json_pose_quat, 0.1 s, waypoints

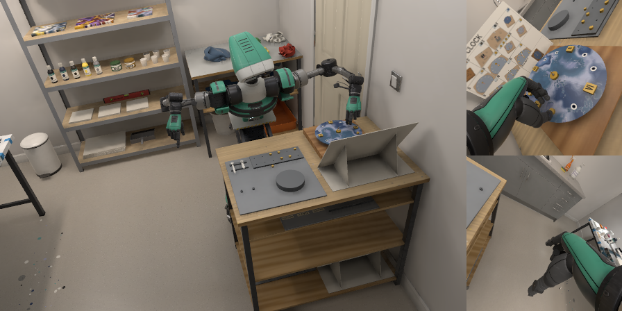R 399 -475 177, 0 0 -100, 94 -35 0, 70, tips 15 -12 123, 16 102 125, 6 44 74, -10 40 66, -22 39 60. L 443 454 94, 0 0 -100, -86 51 0, 21, tips 15 -28 124, 24 -65 125, 6 -65 125, -10 -40 66, -22 -39 58. Base. Camera 2097 -416 1246, -80 10 -59, 21 97 -12
{"right": {"position": [0.399, -0.475, 0.177], "rotation": [0.000, 0.820, 0.572, -0.003], "gripper": 0.070, "thumb": [0.015, -0.012, 0.123], "index": [0.016, 0.102, 0.125], "middle": [0.006, 0.044, 0.074], "ring": [-0.010, 0.040, 0.066], "little": [-0.022, 0.039, 0.060]}, "left": {"position": [0.443, 0.454, 0.094], "rotation": [0.002, 0.497, -0.868, -0.001], "gripper": 0.021, "thumb": [0.015, -0.028, 0.124], "index": [0.024, -0.065, 0.125], "middle": [0.006, -0.065, 0.125], "ring": [-0.010, -0.040, 0.066], "little": [-0.022, -0.039, 0.058]}, "base": [0.000, 0.000, 0.000]}

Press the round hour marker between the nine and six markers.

{"right": {"position": [0.401, -0.475, 0.177], "rotation": [-0.004, 0.818, 0.575, 0.000], "thumb": [0.016, -0.012, 0.123], "index": [0.015, 0.105, 0.124], "middle": [0.006, 0.044, 0.075], "little": [-0.021, 0.039, 0.060]}, "left": {"position": [0.451, 0.452, 0.091], "rotation": [0.000, 0.501, -0.866, -0.004], "gripper": 0.022, "index": [0.024, -0.064, 0.126], "middle": [0.006, -0.066, 0.125], "little": [-0.021, -0.039, 0.059]}}
